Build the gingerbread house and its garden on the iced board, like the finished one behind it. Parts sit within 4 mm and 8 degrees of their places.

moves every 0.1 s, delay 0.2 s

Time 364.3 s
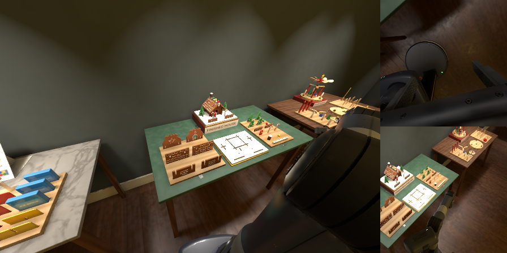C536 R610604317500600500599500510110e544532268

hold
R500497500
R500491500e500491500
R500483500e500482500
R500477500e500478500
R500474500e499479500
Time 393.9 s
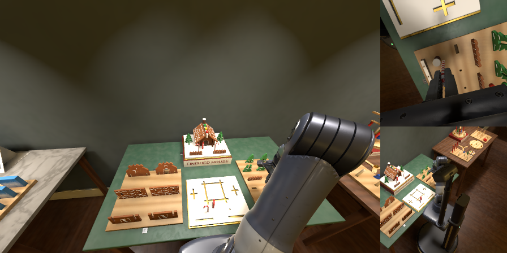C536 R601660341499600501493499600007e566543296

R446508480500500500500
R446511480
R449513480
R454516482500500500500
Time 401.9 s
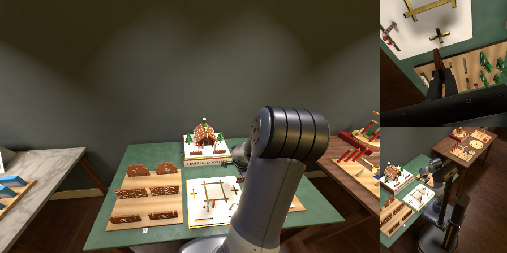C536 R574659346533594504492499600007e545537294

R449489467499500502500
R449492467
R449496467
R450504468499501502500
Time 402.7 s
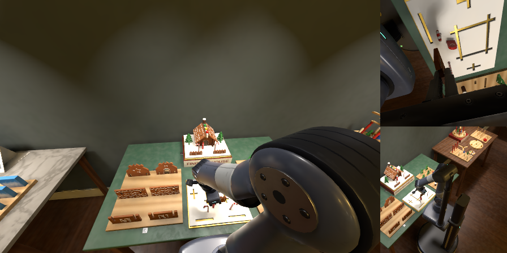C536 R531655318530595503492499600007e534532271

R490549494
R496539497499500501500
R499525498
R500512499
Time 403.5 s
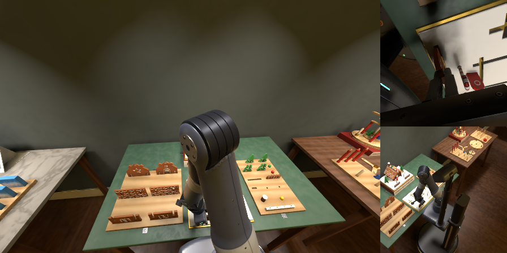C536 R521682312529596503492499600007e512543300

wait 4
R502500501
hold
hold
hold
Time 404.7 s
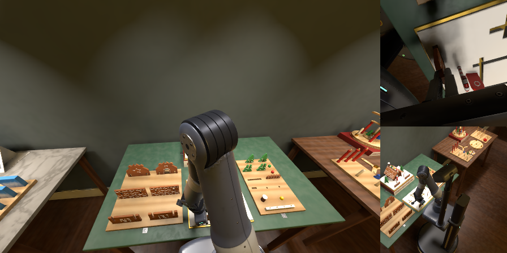C536 R522684312529596503492499600007e512544301

R502503500501500498500
R501505500501500496500
R500506500500500496500
R500506500500500497500
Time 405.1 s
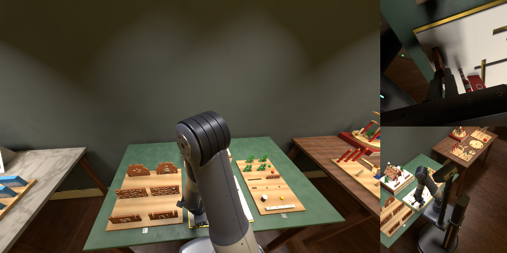C536 R522686312531595504492499600007e510546304

hold
R501501500
hold
hold
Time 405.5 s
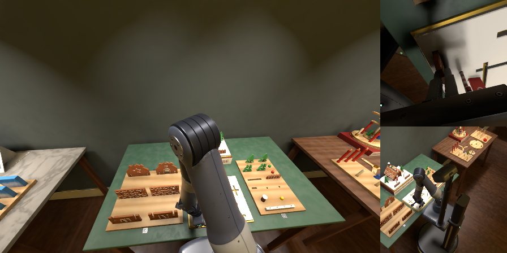C536 R522688312534594504492499600007e505549306

R501500500500500500512
R501498500
R501489500
R501478500
R502465500
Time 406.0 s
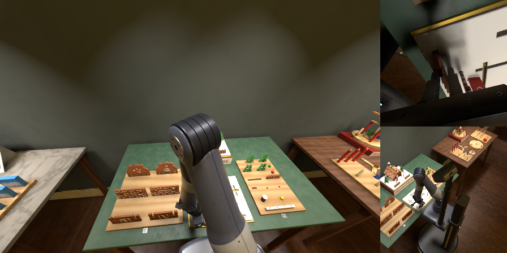C536 R522687312534594504492499600019e506549305

R505456502
R513451506500500501500
R522451511500500502500
R535461516500500503500
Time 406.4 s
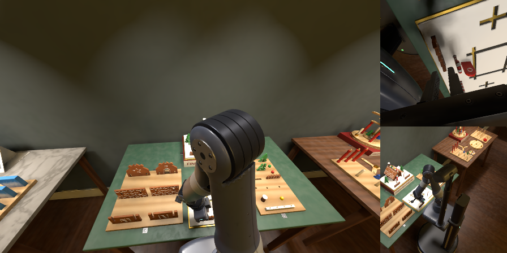C536 R523671313534594504492499600019e518538291

R545473521499500503500
R550486525499500503500
R553496527500500503500
R555501527500500503500
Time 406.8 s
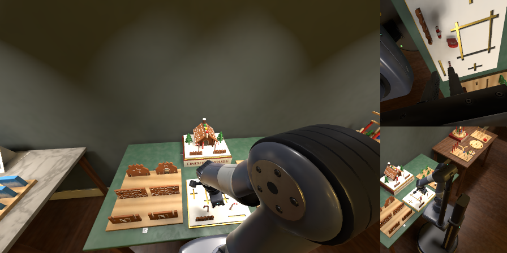C536 R539656321528596503492500600019e535532272

R554502527500500504500
R554504527500500504500
R555506527500500503500
R555508527500500503500
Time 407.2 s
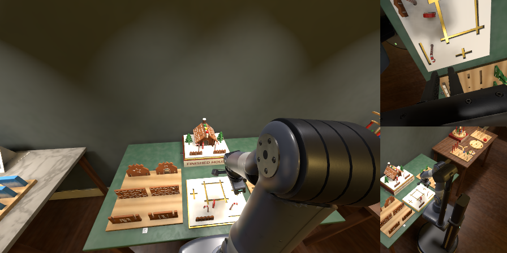C536 R561656332521598502492500600019e540533278

R554509526500500504500
R554510526500500504500
R555511526500500503500
R554512526500500503500
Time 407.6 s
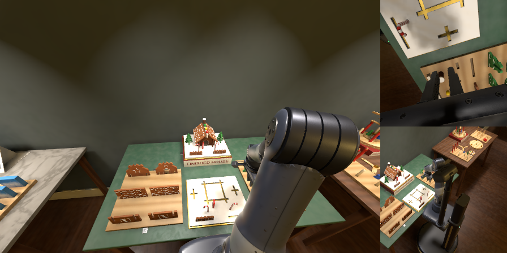C536 R584659344515599502492500600019e550537292

R553514526500500504500
R552515525500500504500
R551516524500500503500
R550517524500500503500
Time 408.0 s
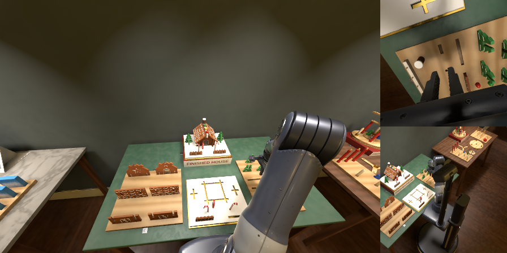C536 R607664356508600501492500600019e566546304

R549519524500500504500
R545521522500500503500
R537521518500500502500
R524520511500500502500
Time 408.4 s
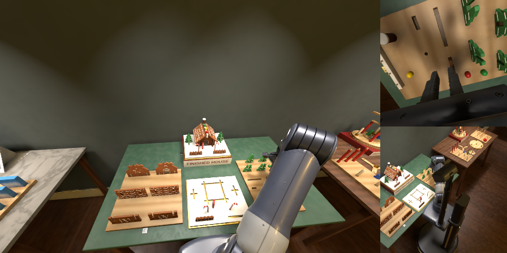C536 R629671367502600500492500600019e582562314

R511517505
R503509502
R500502500
hold
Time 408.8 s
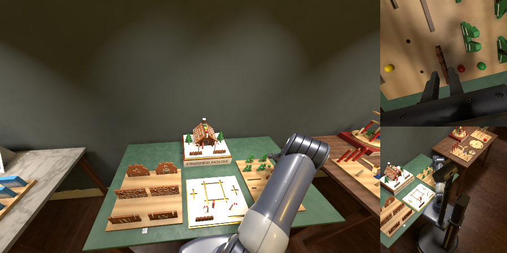C536 R638680371499600500492500600019e591575320

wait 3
R499499499
R498499499
hold
R499499499
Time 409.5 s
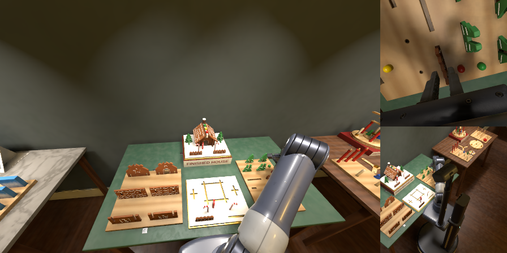C536 R638680372500600500492500600019e591576320

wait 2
R499508499
R499517499
R499519499
R500516499500500500487
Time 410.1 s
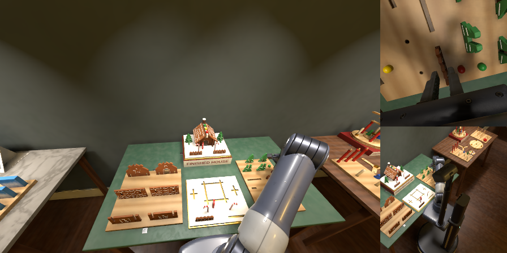C536 R638681371500600500492500600019e591576320

R499509499
hold
hold
R500497499
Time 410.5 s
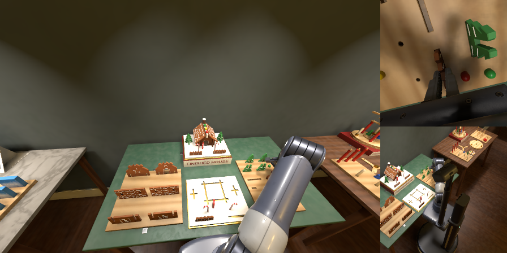C536 R638688371500600500492500600008e593580322

R500489499
R498479498
R490467493
R481460486
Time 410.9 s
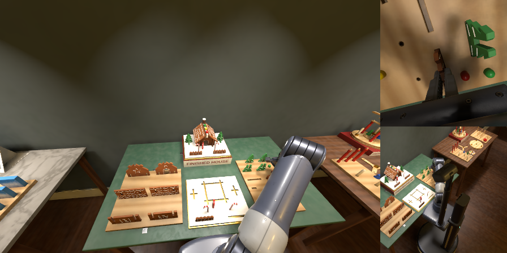C536 R638686371500600500492500600007e592579321

R470460478
R460464471500500501500
R455468467
R453473466
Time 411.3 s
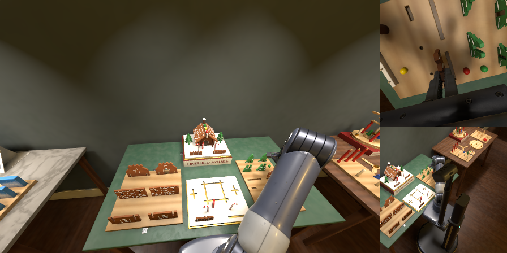C536 R630671365500600500492500600007e585564315

R452477465499500502500
R451479465
R451482464
R451485464500500502500
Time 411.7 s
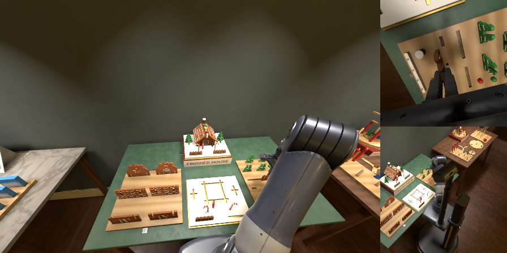C536 R610659351499600500492499600007e570547302

R450488463
R450492463
R449500463499500502500
R452510465
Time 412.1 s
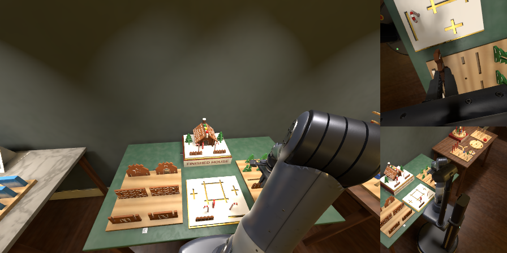C536 R588653335497600501492499600007e555536286

R460528471
R470544479
R481551487
R491549493500500501500
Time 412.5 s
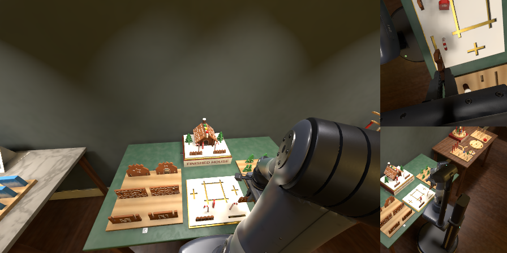C536 R569658320496600500492499600007e546533277

R497538496
R499525498
R499512499
R500504500
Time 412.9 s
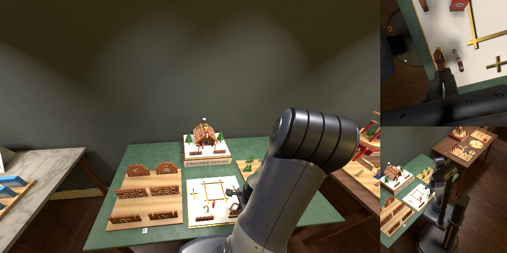C536 R563679316495600500492500600007e555540296

hold
hold
R500499500
hold
